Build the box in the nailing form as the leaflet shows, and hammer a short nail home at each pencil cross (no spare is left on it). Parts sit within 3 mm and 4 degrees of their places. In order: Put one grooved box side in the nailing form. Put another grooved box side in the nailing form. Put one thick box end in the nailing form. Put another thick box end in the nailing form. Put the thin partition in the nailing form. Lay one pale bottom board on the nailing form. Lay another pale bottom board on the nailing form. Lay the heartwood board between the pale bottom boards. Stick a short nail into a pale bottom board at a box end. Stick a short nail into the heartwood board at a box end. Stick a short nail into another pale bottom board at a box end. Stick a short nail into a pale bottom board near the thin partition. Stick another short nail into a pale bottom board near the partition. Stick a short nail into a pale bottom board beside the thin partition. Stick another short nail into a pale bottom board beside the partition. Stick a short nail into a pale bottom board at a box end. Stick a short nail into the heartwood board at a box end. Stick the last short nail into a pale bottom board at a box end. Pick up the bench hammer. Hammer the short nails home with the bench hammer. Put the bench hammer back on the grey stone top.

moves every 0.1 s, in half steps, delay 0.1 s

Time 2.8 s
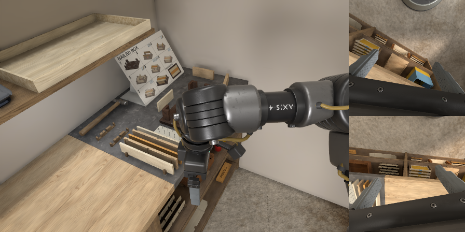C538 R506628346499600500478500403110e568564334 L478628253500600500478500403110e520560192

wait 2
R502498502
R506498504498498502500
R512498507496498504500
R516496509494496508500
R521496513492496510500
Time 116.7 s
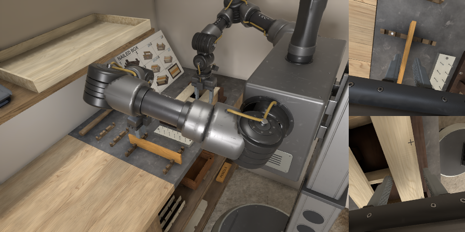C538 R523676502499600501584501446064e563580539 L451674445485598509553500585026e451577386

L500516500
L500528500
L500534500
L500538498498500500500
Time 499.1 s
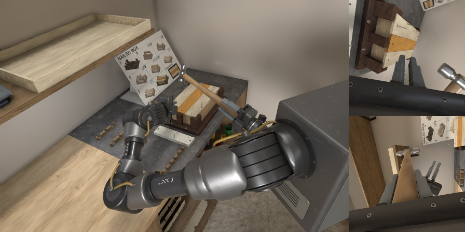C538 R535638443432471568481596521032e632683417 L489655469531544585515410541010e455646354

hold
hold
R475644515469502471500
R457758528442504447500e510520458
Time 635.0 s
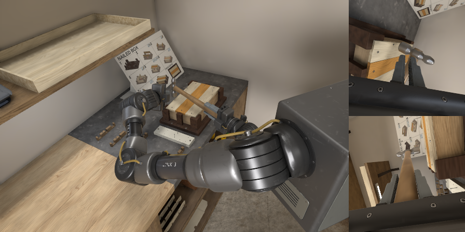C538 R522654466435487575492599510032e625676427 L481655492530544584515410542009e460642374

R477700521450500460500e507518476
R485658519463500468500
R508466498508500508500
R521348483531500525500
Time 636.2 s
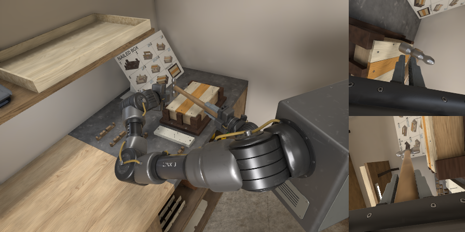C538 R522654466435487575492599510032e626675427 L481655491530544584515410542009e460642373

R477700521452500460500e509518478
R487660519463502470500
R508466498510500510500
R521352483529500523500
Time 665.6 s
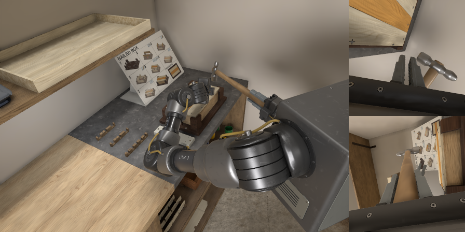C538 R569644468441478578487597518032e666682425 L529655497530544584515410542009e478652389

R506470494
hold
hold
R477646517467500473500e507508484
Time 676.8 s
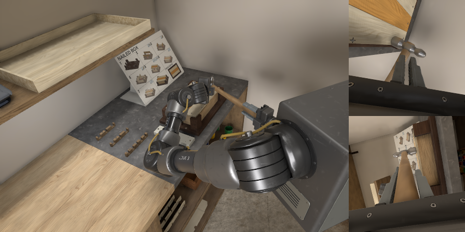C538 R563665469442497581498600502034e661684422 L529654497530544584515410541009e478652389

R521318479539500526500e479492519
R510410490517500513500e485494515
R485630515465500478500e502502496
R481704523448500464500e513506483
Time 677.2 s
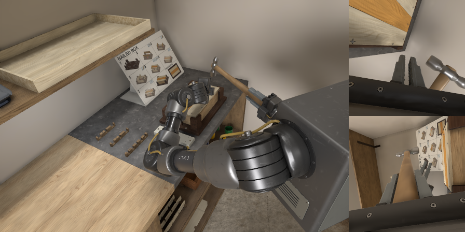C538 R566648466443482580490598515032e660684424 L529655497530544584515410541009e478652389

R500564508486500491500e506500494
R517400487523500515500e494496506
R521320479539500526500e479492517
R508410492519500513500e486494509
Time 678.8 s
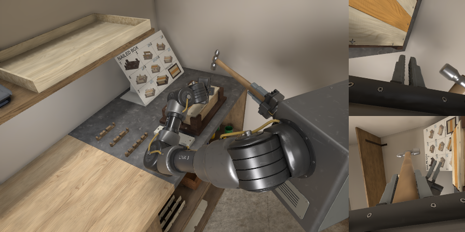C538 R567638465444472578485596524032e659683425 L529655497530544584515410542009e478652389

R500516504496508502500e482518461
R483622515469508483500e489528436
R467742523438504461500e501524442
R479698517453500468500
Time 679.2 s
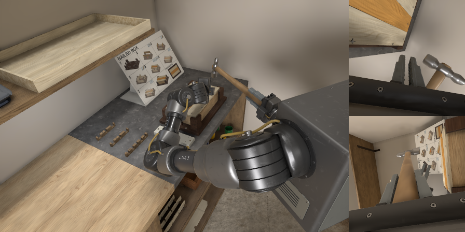C538 R565652467446488583493599510032e657686418 L529655497530544584515410542009e478652389

R506514504502498500500
R526380491525498515500
R529316487537498526500e489488529
R510430496512498509500e493492516
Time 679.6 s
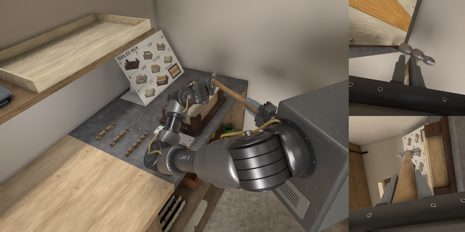C538 R566653468445486583492599511032e660687416 L529655497530544584515410542009e478652389

R479652515461498472500e506502494
R477700519450500464500e507506482
R500546504490500494500e502500494
R519388487527500517500e494494510
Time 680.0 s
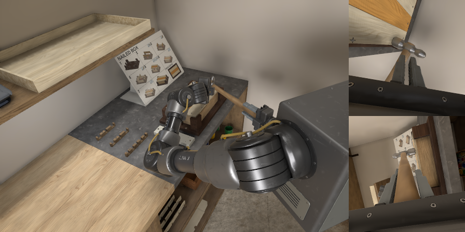C538 R564666469444497583498600502035e660687417 L529654497530544585515410541009e478652389

R525320481539500526500e481490519
R508428494514500509500e486494507
R479650513459498472500e499504488
R477700519448500464500e505508482
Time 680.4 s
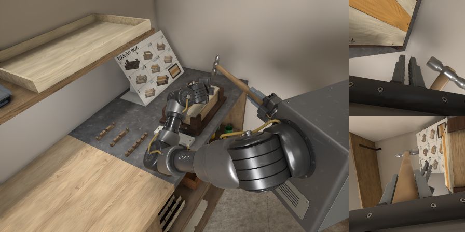C538 R567644467446478581487598518032e659685419 L529655497530544584515410542009e478652389

R500542504490500494500e504500496
R520390489523500515500e492494506
R525316481539500526500e479490519
R521336483539500526500e479488523
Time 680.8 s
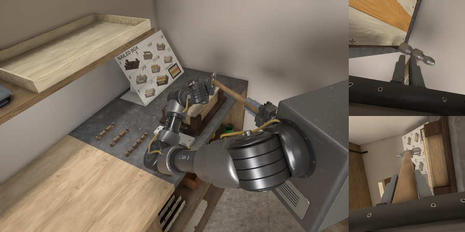C538 R566653468445486582492599511032e661686418 L529655497530544584515410542009e478652389

R513412487523500515500e491492514
Re496498504
hold
hold
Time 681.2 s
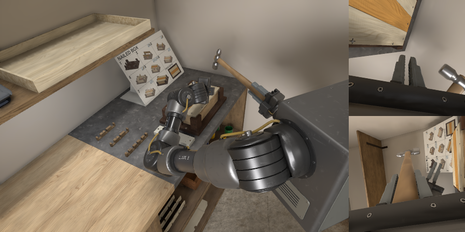C538 R568638466446472580484596522032e658685420 L529655497530544584515410542009e478652389

R484496507 L484494509
R469494515504502502500 L467488519
R447492528 L443482535
R432492537502504502500 L428482543502502500500
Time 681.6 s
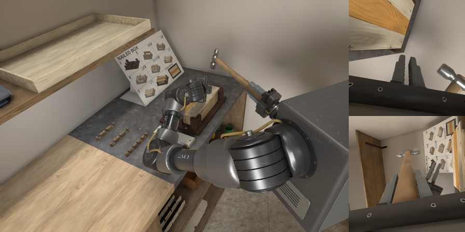C538 R564637468447473580485596522032e655685421 L525654500531544584515410542009e478651390

R424492541e427478529 L416486550
R422492541502502502500e427476527 L416494552
R424492541504502502500e431472527 L418506552
R426492543502504502500e431472519 L422514549
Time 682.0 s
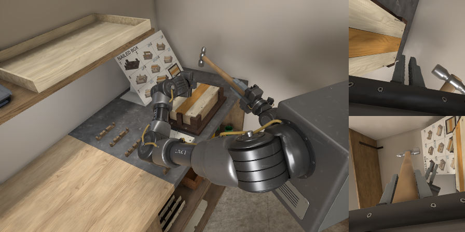C538 R550637476448475582486597521032e642681425 L509652509531543584515410541009e475644393

R426492541e431470517 L436518539
R426492539502502500500 L451514528
R437492533 L473508513
R455494524504502502500 L490500504
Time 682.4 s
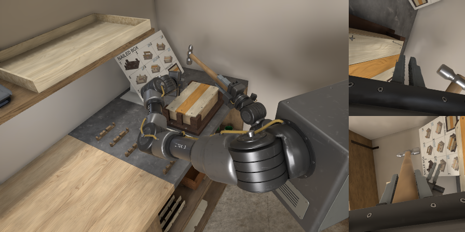C538 R535636484450477583488597519032e628676429 L497655517532543584515410541009e475638397

R479494513
R492494502
hold
hold
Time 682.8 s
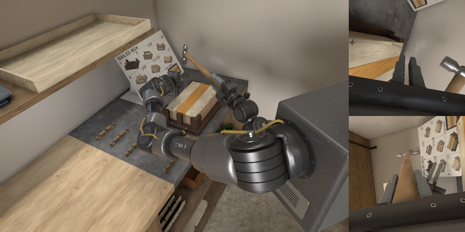C538 R530636487450477584488597519032e623673429 L497655517531543585515410541009e475638397

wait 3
R502494498
hold
hold
R502494500
hold
hold
R504496500
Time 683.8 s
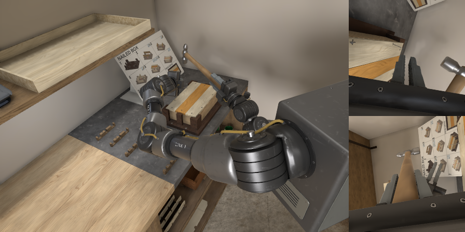C538 R531636487450477584488597519032e623673429 L497655517531543585515410541009e475638397

R504512500500500498500
R504592498475500485500
R504660494457502474500e512528461
R504602494475502485500
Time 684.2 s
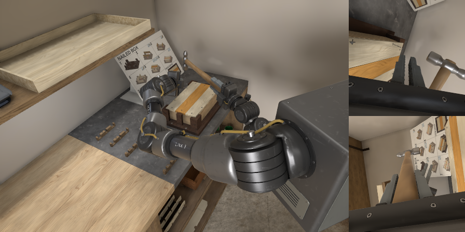C538 R531646487449491585495600507032e624674428 L497655517531543585515410541009e475638397

R502470500514500509500
R500392504531500517500
R500386502533500521500
R500508496502500500500
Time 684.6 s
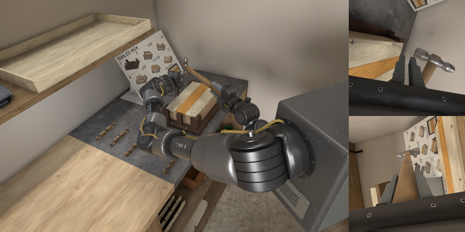C538 R531643487450487586494599511032e624675427 L497655517531543585515410541009e475638397

R502626492465498480500e513520473
R502602496473500483500
R502468502514502509500
R500394506531500517500
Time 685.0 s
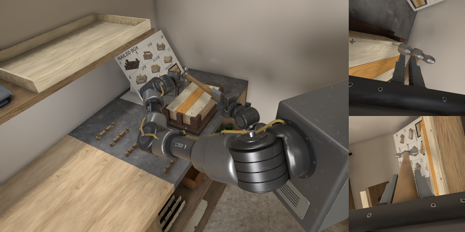C538 R531655486449498586500600502032e625677425 L497655517531543585515410541009e475638397

R500386502533500521500
R502510496500500500500
R502624494465500480500e509520472
R502596494475500485500e509516482
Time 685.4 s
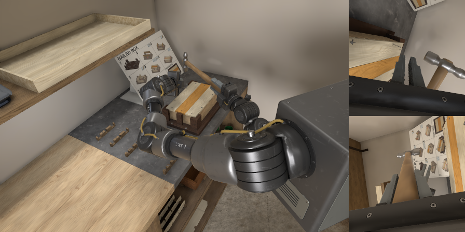C538 R531647487449492586496600507032e623674427 L497655517531543585515410541009e475638397

R502468502514500509500
R500394504529500517500
R500388504531500521500 L500498500
R500510496500500502500
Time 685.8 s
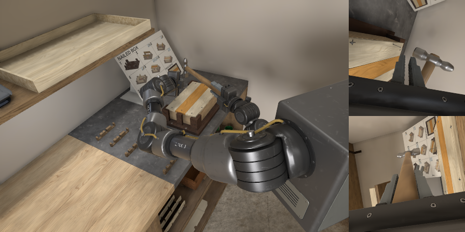C538 R531644487450489586494599510032e624675427 L497655517531543584515410541009e475638397

R502622492467500479500e513522473
R502596494477500485500
R502464500521500513500
R502388504539500524500
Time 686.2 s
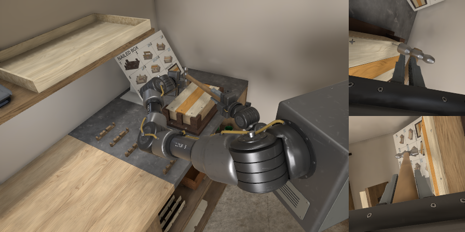C538 R531655486449499586500600501032e625677425 L497655517531543585515410541009e475638397

R500380502541500526500
R502518498498500498500e504502498
R500644496453500470500e509520470
R502614496465500478500e509518476
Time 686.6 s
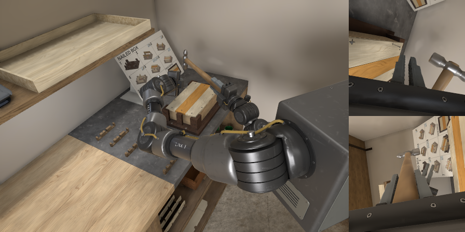C538 R531647487449489586494599509032e624674428 L497655517531543585515410541009e475638397

R500466500514500509500e500496506
R502384504537500522500e495482528
R500374502543500528500e493478530
R502510496500500500500e504502498
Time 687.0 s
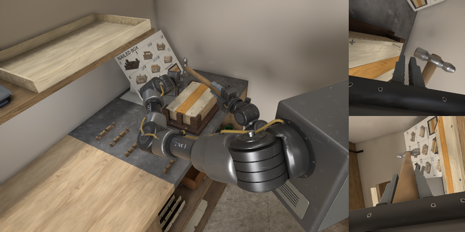C538 R531643487450484585492599513032e624675427 L497655517531543585515410541009e475638397

R500642494453500470500e509522468
R502610496463500478500
R500466500514500509500
R502384504537500522500
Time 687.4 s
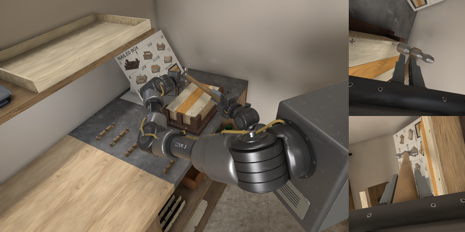C538 R531656486449499586500600501032e625677424 L497655517531543585515410541009e475638397

R500374502543500528500
R502510496502500502500e504502500
R502640494455500472500e509520472
R508602490465500478500
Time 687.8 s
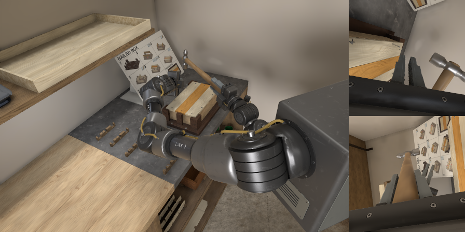C538 R531647487450488586494599510032e624674428 L497655517531543585515410541009e475638397

R509444488514500509500
R515352485541500524500
R513322483554498534500
R511384487539500522500
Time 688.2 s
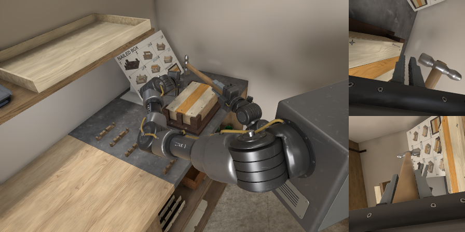C538 R533639484450482585491598515032e624675426 L497655517531543585515410541009e475638397

R506448494516500509500
Re498496506
hold
hold
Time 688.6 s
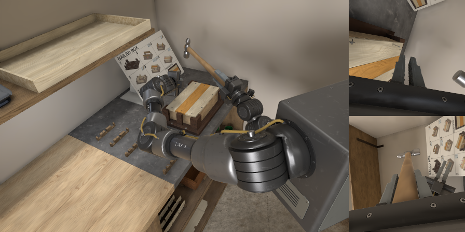C538 R534629483451472583486596524032e624673429 L497655517531543585515410541009e475638397

hold
R504496500508500506500
R500522506502502504500
R481650523467502481500
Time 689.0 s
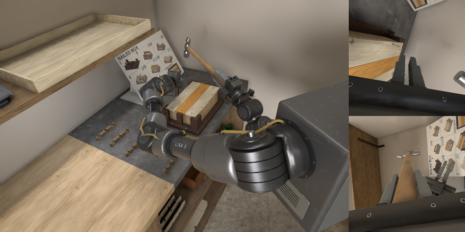C538 R534629483451471583485596525032e624673430 L497655517531543585515410541009e475638397

R465756534434502461500e498526452
R481664517461500474500
R508462494514500509500
R525346477539500522500
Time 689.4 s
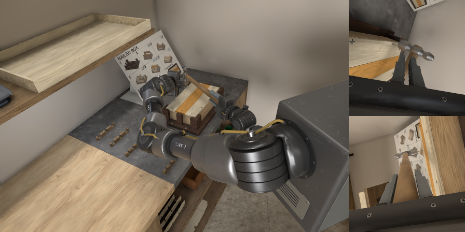C538 R530658487450496587498600504032e624676424 L497655517531543585515410541009e475637397

R521328477545500528500
R496512500502500500500e498500500
R475694523449500468500e497516472
R483656519459500476500
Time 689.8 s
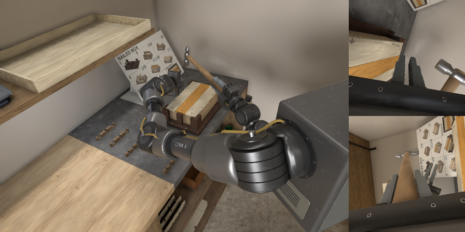C538 R532646486451485586492599513032e624675427 L497655517531543585515410540009e475638397

R506466496510500508500
R523344479537500522500
R523328477545500528500e493478532
R496514500500500500500
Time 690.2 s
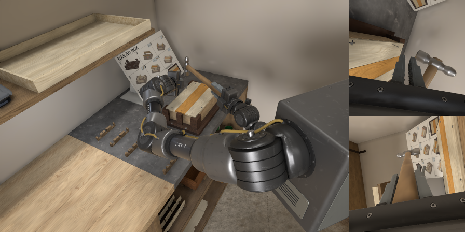C538 R532642485451482585490598515032e624676426 L497655517531543584515410541009e475638397

R473696525449500468500e497516470
R481660519459500474500e501516474
R506468496510500508500e502496508
R523344477537500522500e499484530
